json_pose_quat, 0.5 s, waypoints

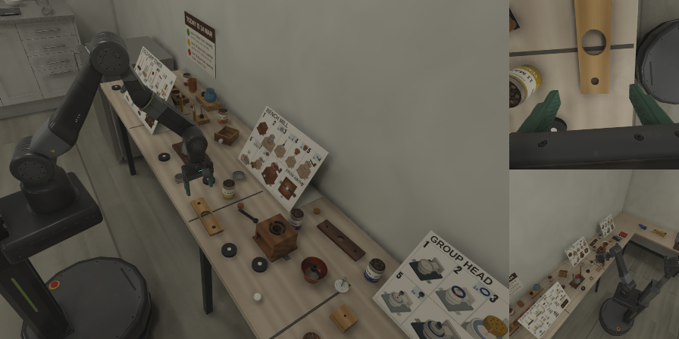R 505 -260 115, 2 -3 -100, -99 15 -2, 86. Base. Camera 3 -1037 982, 55 54 -64, 73 -68 7
{"arm": {"position": [0.505, -0.260, 0.115], "rotation": [0.003, 0.654, -0.757, 0.015], "gripper": 0.086}, "base": [0.000, 0.000, 0.000]}

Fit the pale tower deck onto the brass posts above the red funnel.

{"arm": {"position": [0.499, -0.286, 0.076], "rotation": [0.000, 0.633, -0.774, 0.000]}}
